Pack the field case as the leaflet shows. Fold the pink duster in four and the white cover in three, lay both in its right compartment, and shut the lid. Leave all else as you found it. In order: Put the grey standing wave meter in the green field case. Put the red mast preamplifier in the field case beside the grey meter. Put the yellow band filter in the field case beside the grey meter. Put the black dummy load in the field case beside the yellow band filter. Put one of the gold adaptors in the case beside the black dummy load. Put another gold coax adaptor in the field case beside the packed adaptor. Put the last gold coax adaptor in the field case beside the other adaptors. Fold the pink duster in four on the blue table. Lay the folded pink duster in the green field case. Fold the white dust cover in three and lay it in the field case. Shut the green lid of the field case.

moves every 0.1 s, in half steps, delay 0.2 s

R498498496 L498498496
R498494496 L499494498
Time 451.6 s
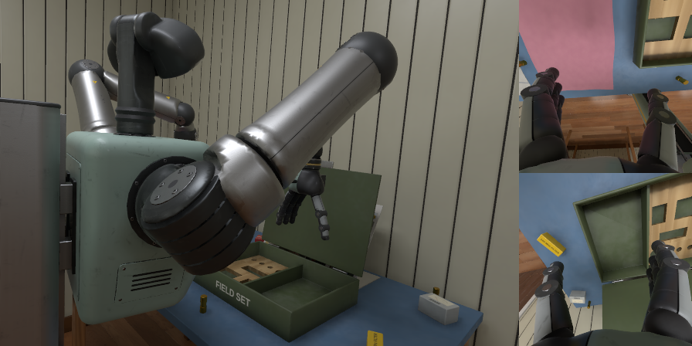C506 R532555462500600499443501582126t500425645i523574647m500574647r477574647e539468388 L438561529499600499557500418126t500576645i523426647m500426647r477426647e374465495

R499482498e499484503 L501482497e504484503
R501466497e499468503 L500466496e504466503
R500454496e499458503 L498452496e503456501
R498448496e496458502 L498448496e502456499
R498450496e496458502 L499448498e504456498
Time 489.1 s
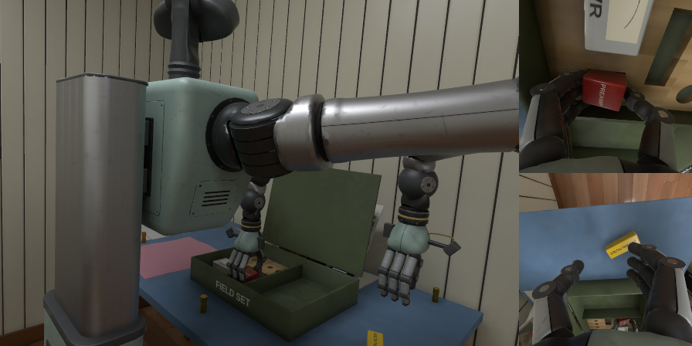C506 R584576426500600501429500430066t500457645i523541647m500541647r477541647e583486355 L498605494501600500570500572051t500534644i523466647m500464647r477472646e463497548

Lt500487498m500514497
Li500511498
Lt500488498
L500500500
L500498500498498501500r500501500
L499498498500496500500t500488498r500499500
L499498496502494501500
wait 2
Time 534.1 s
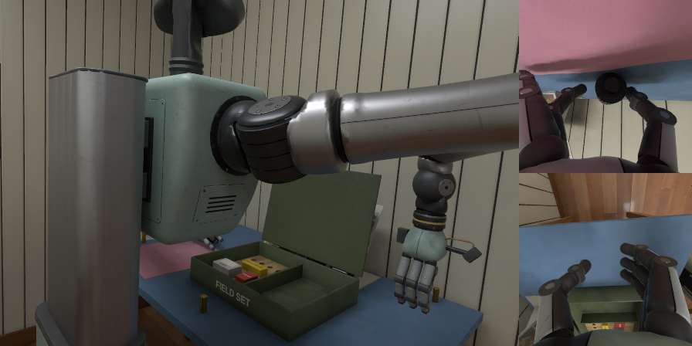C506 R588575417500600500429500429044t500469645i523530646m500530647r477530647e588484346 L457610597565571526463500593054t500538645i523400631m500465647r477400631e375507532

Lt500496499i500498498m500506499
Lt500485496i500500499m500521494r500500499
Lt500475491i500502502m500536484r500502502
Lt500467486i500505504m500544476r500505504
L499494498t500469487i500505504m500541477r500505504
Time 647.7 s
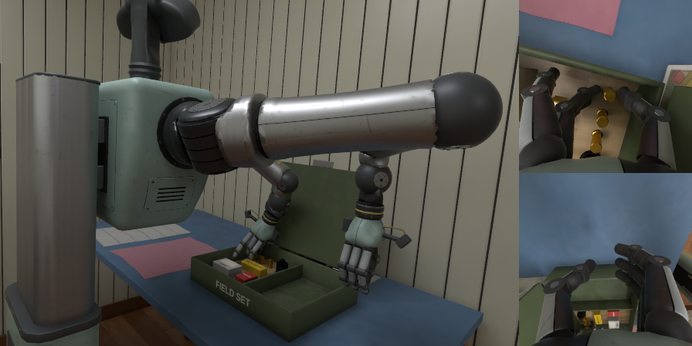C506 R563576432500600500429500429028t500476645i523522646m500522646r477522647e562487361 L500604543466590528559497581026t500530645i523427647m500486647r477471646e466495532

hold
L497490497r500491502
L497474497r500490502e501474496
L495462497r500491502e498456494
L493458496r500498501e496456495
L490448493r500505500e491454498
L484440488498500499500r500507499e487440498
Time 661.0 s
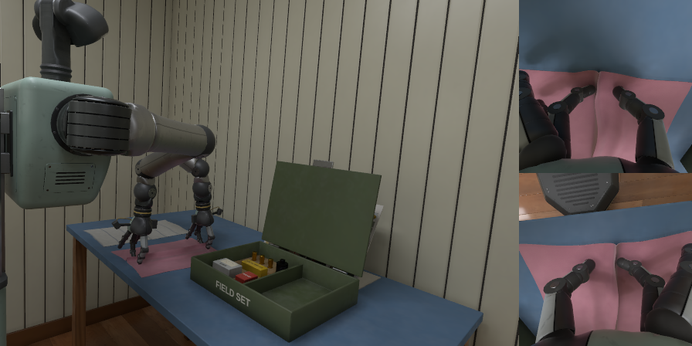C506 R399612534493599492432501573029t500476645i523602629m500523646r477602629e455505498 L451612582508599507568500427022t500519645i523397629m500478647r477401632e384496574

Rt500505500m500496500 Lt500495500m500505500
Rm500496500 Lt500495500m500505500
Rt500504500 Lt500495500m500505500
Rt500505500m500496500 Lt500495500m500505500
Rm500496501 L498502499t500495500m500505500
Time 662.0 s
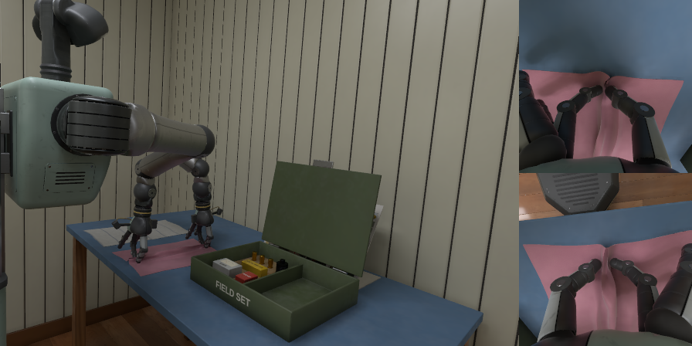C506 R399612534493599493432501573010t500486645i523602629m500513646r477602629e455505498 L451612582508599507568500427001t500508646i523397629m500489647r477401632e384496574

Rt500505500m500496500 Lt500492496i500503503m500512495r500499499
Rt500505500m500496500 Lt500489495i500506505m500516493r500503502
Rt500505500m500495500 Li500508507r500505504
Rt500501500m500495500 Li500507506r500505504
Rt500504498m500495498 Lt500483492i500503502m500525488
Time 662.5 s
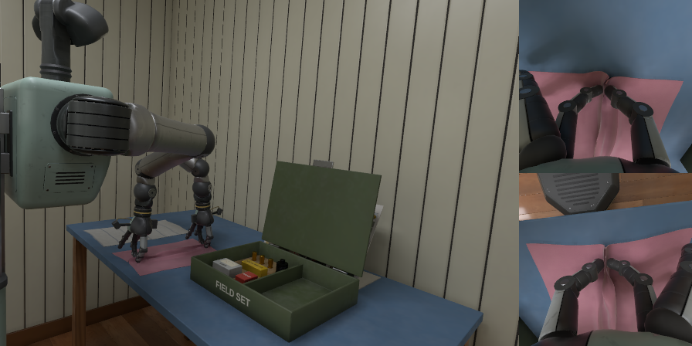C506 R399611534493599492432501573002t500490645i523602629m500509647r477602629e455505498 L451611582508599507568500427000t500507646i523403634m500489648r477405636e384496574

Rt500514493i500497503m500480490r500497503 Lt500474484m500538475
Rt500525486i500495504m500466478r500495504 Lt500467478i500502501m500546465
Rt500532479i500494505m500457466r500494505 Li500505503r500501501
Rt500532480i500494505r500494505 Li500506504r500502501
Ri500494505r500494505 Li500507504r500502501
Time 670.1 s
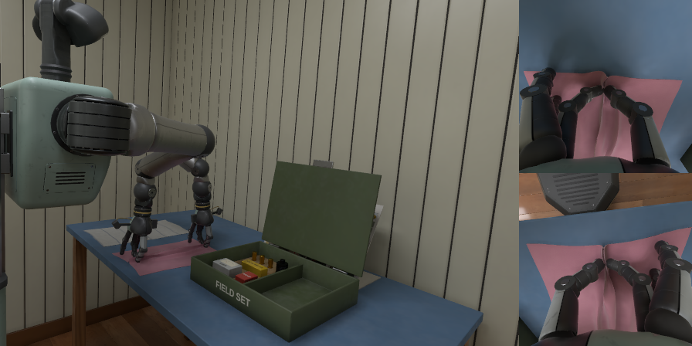C506 R398610535493599492432501573000t500490645i523577645m500507646r477578645e454504498 L450610583508599507568500427000t500507646i523422645m500490647r477422645e382494575

R477428523 L472426520
R477428523e477456508 L474428520
R477430523e473456507 L477430521e462474512
R481432522e474458505 L478432518
R495444505e491458498 L490446503
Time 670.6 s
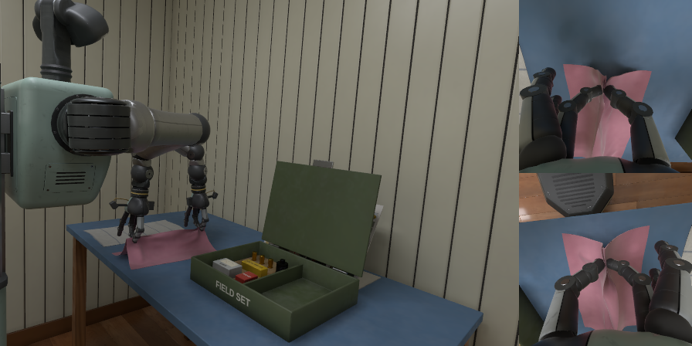C506 R392593541493599493432501573000t500490645i523577645m500507646r477578645e448493500 L443592589508599507568500427000t500507646i523422645m500490647r477422645e371483579

R512466484e514460490 L510464483
R530496467501500502500e541480483 L530496465
R540522458503500503500 L540522456503500503500
R542538455505500505500 L541538453506500507500
R540542456506500507500 L540542456506498507500
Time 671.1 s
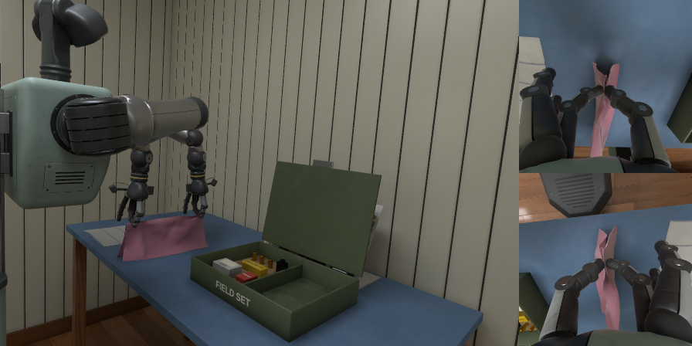C506 R395584539493599493432500573000t500490645i523577645m500507646r477578645e454486497 L445584586508599507568500427000t500507646i523422645m500490647r477422645e374481577

R538544456507500509500 L538544456508498506500
R537546455508500508500 L535546455508500506500
R536544457508500506500 L534542458508500506500
R535542459508500506500 L535540459508500506500
R531538462506500507500 L533538462508500506500
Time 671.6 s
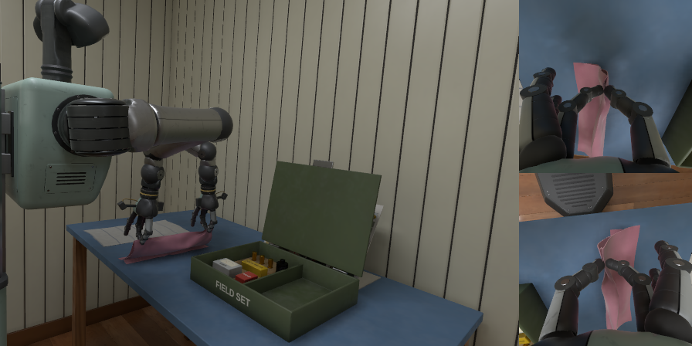C506 R406596528486599500432491573000t500490645i523577645m500508646r477578645e472495488 L456596575501599514569509428000t500507646i523422645m500490647r477422645e392489568

R532536464506502507500 L530536465508498506500
R530534465505502505500 L528534465507498504500
R528534465505500505500 L526532466505500505500
R525530470505500505500 L523530469505500505500
R520522476505500503500 L518522476505500503500
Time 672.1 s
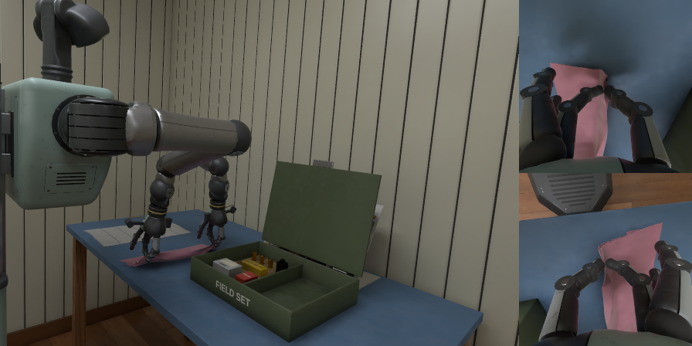C506 R414607518481598505433483573000t500490645i523577645m500508646r477578645e484503477 L465606566496598520568518429000t500507646i523422645m500490647r477422645e405498555

R511512487502500501500 L510512485
hold
hold
hold
L498500501
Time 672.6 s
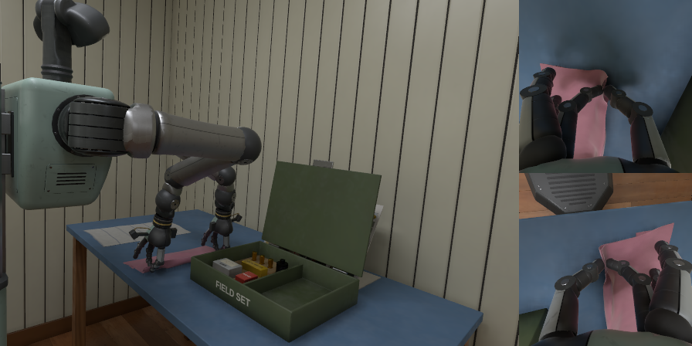C506 R418611515478597508434480572000t500490645i523577645m500508646r477578645e488505473 L468610562493597522568521430000t500507646i523422645m500490647r477422645e409501549

hold
hold
R498500501
L498498499
hold
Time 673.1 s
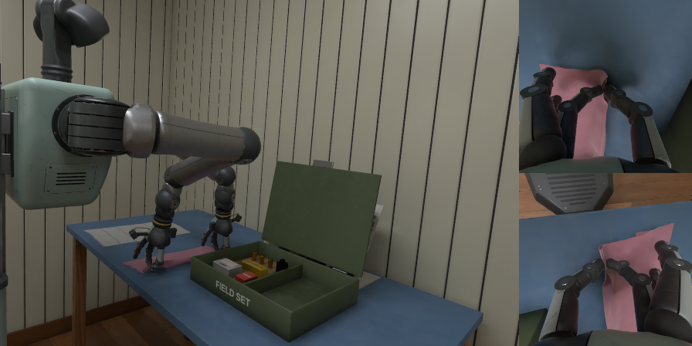C506 R418611515479597508434480572000t500490645i523577645m500508646r477578645e488505473 L468611562494597522568521430000t500507646i523422645m500490647r477422645e409502549

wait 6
R501498498t500530481i500501500m500459469r500501500 L501498496t500470480i500499499m500544468r500499500
R502498493t500514491i500509496m500476484r500509496 L502498493t500486490i500492496m500526483r500492496
R506498490497500497500t500487499i500517491m500509498r500517491 L504498491497500497500t500515499i500486492m500494498r500483491
R508498490494500493500t500472500i500519488m500528500r500518488 L506496490494500493500t500530500i500482489m500474500r500483489
R506496492492498494500t500469501i500516488m500533501r500516488 L506494492492500494500t500533500i500485489m500469501r500487491
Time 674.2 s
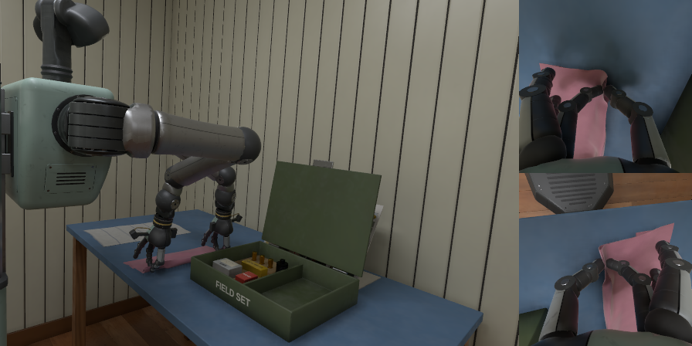C506 R419611514479597507434480572000t500490644i523582643m500508646r477583643e488505473 L469611561494597522568520429000t500507645i523418643m500490646r477418643e409502549

R506496490492498494500t500478501m500524502r500509493 L506496492492500494500t500524500i500488491m500476501
R506496490494500493500t500486500i500506495m500509500r500506495 L506496492493500491500t500511499m500491500r500494495
R506494492493500491500t500492499 L506492490493502491500i500496497
R501484496492500492500t500498500 L501482496492502494500
R496474501492500492500t500501500r500503497 L494472502492500494500r500496497
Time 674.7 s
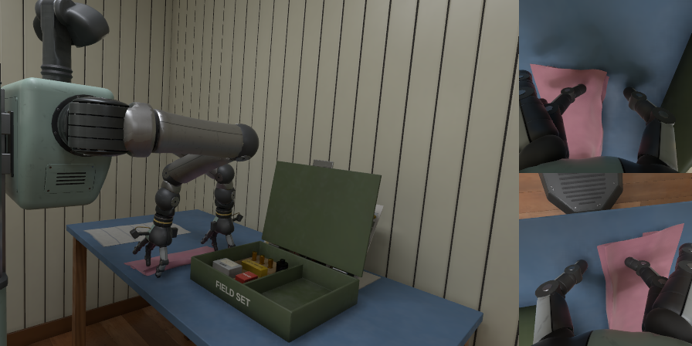C506 R421610512485599501432489573059t500461645i523602630m500537646r477602630e486503476 L471610559500599516569511428058t500538645i523398629m500463647r477403634e406500553

R493466504492498492500 L489466507492498492500
R495462505494494493500t500502500 L482462511492494492500r500496496
R505468503496484493500 L469468517493486496500r500497497
R520474499498472494500 L458474520494474500500
R532480497503462495500 L444480522492462502500
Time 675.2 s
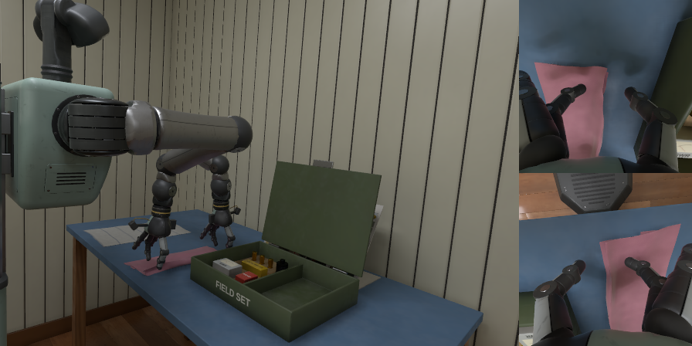C506 R421603512492600494429498571059t500460645i523603629m500537646r477600631e481496481 L469602560507599508571501430058t500539645i523397629m500463647r477399631e398495563

R541484499505454495500 L433482520493454504500
R547484504507448496500e512464482 L428484516493448504500
R544484511507448496500 L430486509493448504500
R540486518508448498500 L433486504493448504500
R539488522508448498500 L435488497492448502500
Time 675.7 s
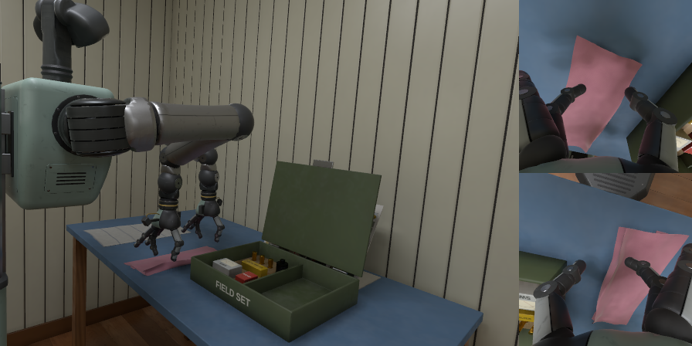C506 R432598513498600496407500537058t500461645i523603629m500537646r477601631e483487477 L453598566502600504593499463058t500539645i523397629m500463647r477398629e383494574

R537490527508448498500 L441492489492448502500
R533494530508448498500 L448496483492448502500
R530500533506448500500e501486496 L455500479492448500500
R527502536507448502500 L458502476491448498500
R519502538509448502500 L465502472491448498500
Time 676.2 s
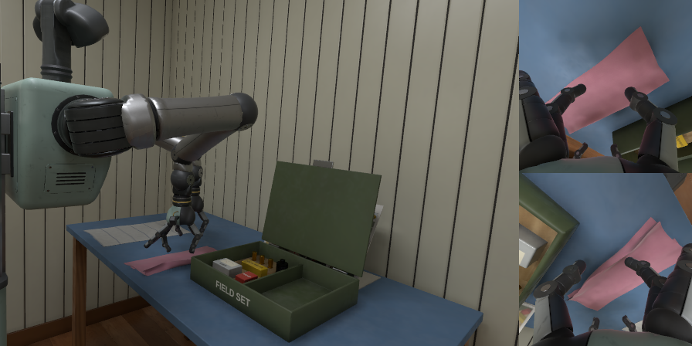C506 R441596521500600503401500488058t500461645i523603629m500537646r477601631e485482474 L437596564501600498599500512058t500539645i523397629m500463647r477398629e369496582

R514502538509448502500 L472504472491450498500e468514511
R510502537507452502500 L480504472493452498500
R505504534507456502500 L484504473495456497500
R499504525505464503500 L490502478495466497500
R497500518503476503500 L494500485497476497500
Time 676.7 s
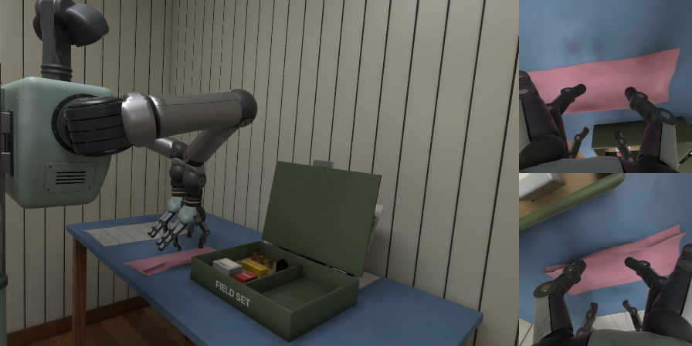C506 R446597532495600508417500444058t500461645i523603629m500537646r477601631e484481475 L429597556506600492582500557058t500539645i523397629m500463647r477398629e359501585

R498500509502488501500 L497500490498488499500
hold
hold
R501498496500500500500
hold
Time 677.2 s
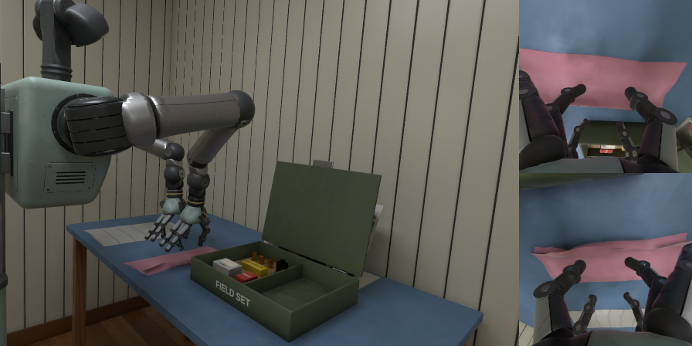C506 R445598536492599509427500432058t500461645i523603629m500537646r477601631e483482476 L428597554509599491573500568058t500539645i523397629m500463647r477398629e357502585

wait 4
R499498496
hold
hold
hold
R494516502 L494518500
R488534503 L488536503
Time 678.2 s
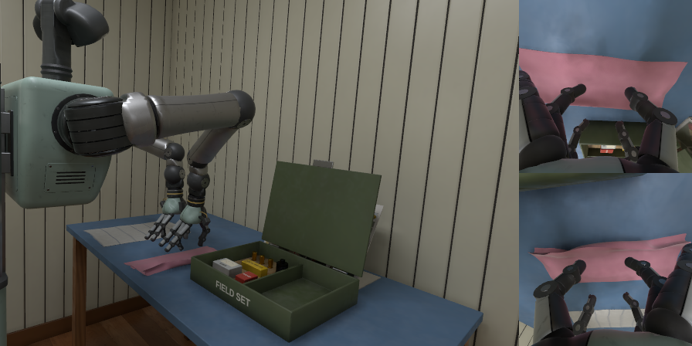C506 R445598536492599509427500432058t500461645i523603629m500537646r477601631e483482476 L428597554509599491573500568058t500539645i523397629m500463647r477398629e357502585

R485544504 L485544504500498500500
R487542506e485528521 L488542503502498499500
R492536502 L492536502
R496530499502500499500 L496528499
R499522496 L498522499
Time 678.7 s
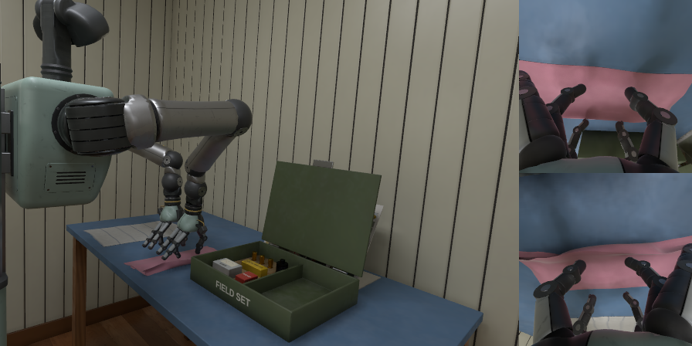C506 R443607537492599508427500431058t500461645i523603629m500537646r477601631e480489481 L425607555509599492573500569058t500539645i523397629m500463647r477398629e356508585

R501514498 L499516496
R499510498 L501510498
R499510498 L501508498
Rm500500501 L499510498
hold
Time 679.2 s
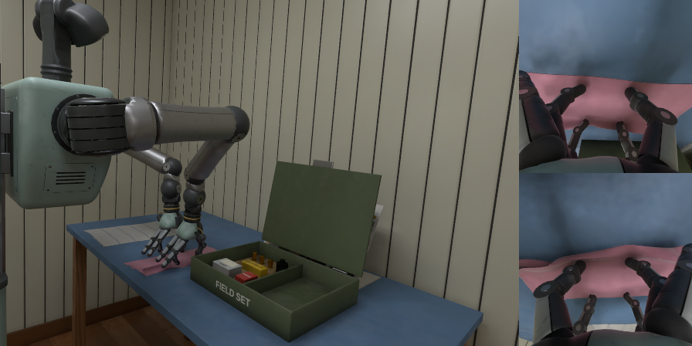C506 R442612537492599509427500432058t500461645i523603629m500537646r477601631e480492481 L425612555509599492573500569058t500539645i523397629m500462646r477398629e356510585

hold
R501506498t500503500m500497501r500502498 L499504498t500497500m500503501
R501504498t500505500m500496501 L498500499t500495500m500505501
hold
R501504496t500505500 Lt500495500m500505500
